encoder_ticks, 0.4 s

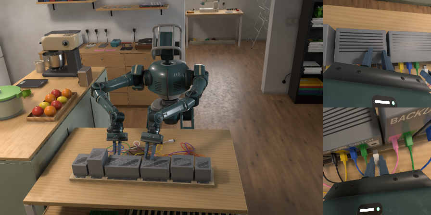R joints 92 44 -105 86 68 -54 54, 628 -256 59, 53 0 -85, -4 -100 -3, 13. L joints 85 -9 -87 35 62 -55 38, 709 -61 106, 62 -15 -77, -24 -97 0, 25. Torso joints 303. Base. Camera 1988 154 1020, -89 -10 -44, -9 100 -4
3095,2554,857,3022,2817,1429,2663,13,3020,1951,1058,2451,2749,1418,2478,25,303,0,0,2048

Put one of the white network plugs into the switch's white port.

3088,2541,860,2993,2828,1439,2640,0,3005,1929,1061,2402,2759,1431,2450,25,302,0,0,2048
